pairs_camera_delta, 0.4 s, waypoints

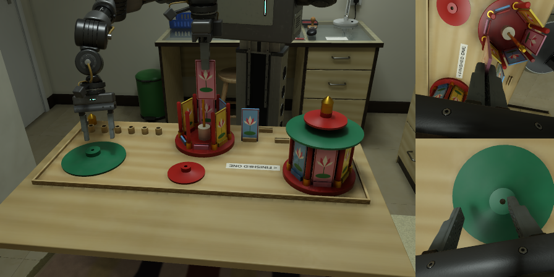R -315 -9 1083, 7 98 19, -99 9 -7, 62. L -6 -196 983, 3 87 49, 13 -49 86, 3. Base. Camera 595, -4 -87 -49

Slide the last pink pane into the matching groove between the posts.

R: position x=-27 y=+17 z=+7 rotation rx=-1.3 ry=+4.5 rz=+3.0 | L: position x=-19 y=+59 z=+40 rotation rx=-0.2 ry=-0.1 rz=+0.0 grip=-3 | base forward=+0 left=+0 turn_left=+0.0
